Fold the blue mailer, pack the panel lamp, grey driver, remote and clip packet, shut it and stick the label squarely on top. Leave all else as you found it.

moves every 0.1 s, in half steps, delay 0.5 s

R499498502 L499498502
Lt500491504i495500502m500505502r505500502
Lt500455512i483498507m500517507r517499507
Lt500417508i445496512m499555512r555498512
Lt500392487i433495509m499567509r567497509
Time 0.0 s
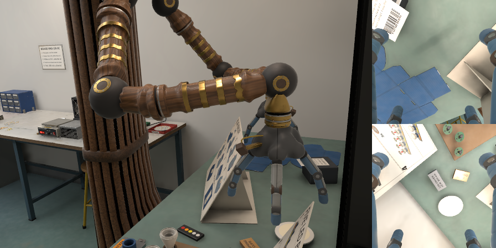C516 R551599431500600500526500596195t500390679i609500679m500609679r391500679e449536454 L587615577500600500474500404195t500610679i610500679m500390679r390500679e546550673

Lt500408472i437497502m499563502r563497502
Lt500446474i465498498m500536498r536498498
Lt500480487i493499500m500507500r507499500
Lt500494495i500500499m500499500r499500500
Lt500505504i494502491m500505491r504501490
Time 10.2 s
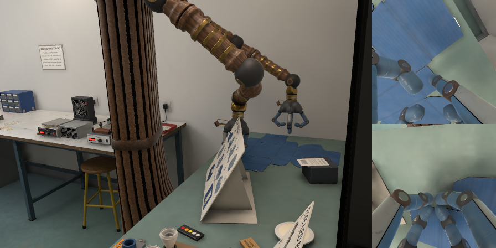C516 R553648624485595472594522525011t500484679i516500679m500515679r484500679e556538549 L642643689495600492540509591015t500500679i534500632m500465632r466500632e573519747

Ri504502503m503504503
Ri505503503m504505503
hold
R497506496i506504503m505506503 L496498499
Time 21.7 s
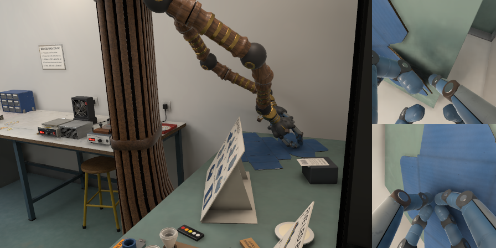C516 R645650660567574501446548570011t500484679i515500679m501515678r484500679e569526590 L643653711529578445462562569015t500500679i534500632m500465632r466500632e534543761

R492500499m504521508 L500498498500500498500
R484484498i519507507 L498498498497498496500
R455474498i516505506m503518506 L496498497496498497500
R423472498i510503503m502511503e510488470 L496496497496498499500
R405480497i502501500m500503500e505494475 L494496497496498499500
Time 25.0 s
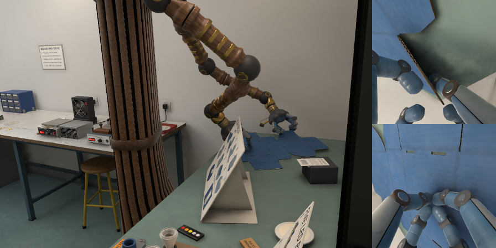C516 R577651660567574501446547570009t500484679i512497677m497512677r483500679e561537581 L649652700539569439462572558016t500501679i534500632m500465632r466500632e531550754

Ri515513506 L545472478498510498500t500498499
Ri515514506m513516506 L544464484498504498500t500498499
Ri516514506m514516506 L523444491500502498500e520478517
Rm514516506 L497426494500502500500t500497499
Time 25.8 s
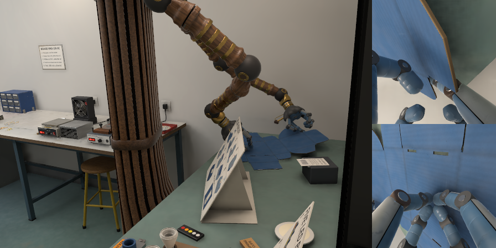C516 R578651659567574501447548570010t500484679i513498678m498513678r484500679e561537581 L666643689532567433470574560016t500501679i534500632m500465632r466500632e553544742

L443422498496506501500t500498499e455480554
Ri517516506m514519507 L437426496496506501500e452482551
Ri518516506 L431430497498506500500
L425436496498506500500t500498498
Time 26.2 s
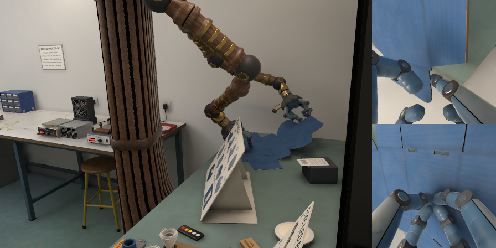C516 R578651660567574501447548570010t500484679i514499678m499514678r484500679e561537581 L660625689532567433472574561015t500500679i534500632m500465632r466500632e545540757

Rm514520507 L421444496498506500500
L417450495498506502500e445482538
Ri518516506 L413460496498506502500t500498499e442482536
Ri518517506m514521507 L411472496498506500500t500497498e435490529
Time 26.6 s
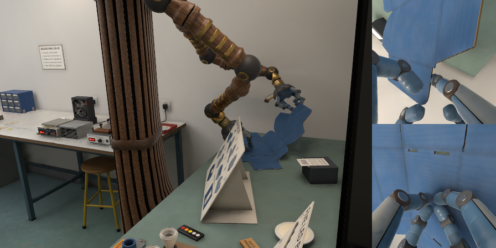C516 R578650660567574501447548570010t500484679i514499678m500514678r484500679e561537581 L647609688530566431474575561015t500500679i534500632m500465632r466500632e533535771

Ri519517506 L407480496498506500500e430494521
L405484497498508500500t500498499e430494517
Ri519517507m514521507 L405488497496508501500t500498499e429494516
L405492497e432486517
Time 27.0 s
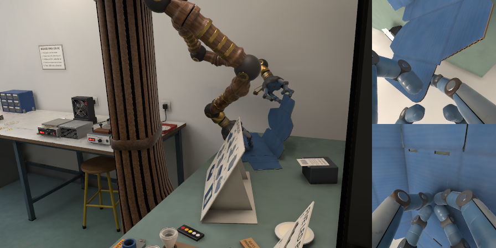C516 R578650660568574501447548570010t500484679i515499678m500514678r484500679e561537581 L630597688528566430476575561014t500499678i534500632m500465632r466500632e519531781

Rm514522507 L407502496498506500500t500500501e454454532
L406512494500508502500e482424547
L407522496500508502500t500502502e494420545
L409530496t500503502e493434535
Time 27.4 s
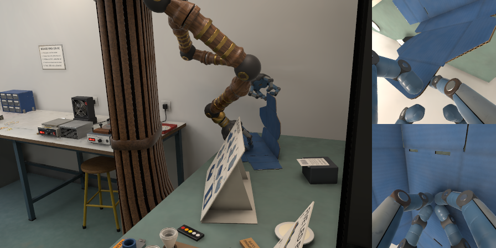C516 R578650660568574501447548570011t500484679i515500678m500515678r484500679e561536581 L609593688526565428479576561012t500497677i534500632m500465632r466500632e503529787

L413536498t500502501e487452524
L415542497t500500499e492460517
Ri520516507m513522508 L419550497t500499499e487480508
L427552498t500502501e495488505
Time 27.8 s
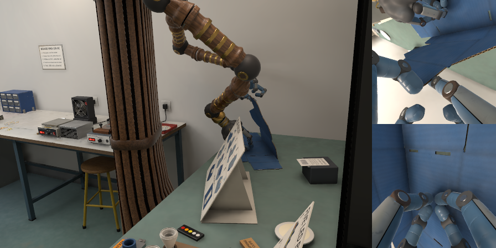C516 R578650659568574501447548570012t500484679i515500679m500515678r484500679e561536581 L588595687523564427481576562012t500497678i534500632m500465632r466500632e492519794

L455532498500502502500e506492503
L484512498t500504502e508494503
Ri521516507 Lt500507503
Rm514523508 Lt500508504
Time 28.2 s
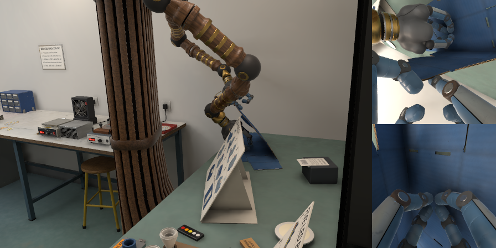C516 R578650659568574501447548570012t500484679i515500679m500515678r484500679e561536581 L572602687522564426482577562014t500499678i534500632m500465632r466500632e489507800

Ri522516507 L502496498t500509505
Ri522517507 L532472498t500508504
Ri523517507m515524508 L564448499t500508505
L587440500t500506503e561476506
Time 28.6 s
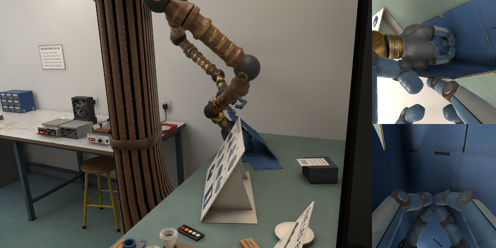C516 R578650659568573501447548570011t500484679i514500678m499515678r484500679e561537581 L562609687522564426482577561010t500495676i534500632m500465632r466500632e488505801

L595446499t500503502e563482502
L597460499t500501500e560498494
Ri522516507 L599472499500498498500t500499500e557508488
Rm513524508 L601480501500496498500t500498499e558514484
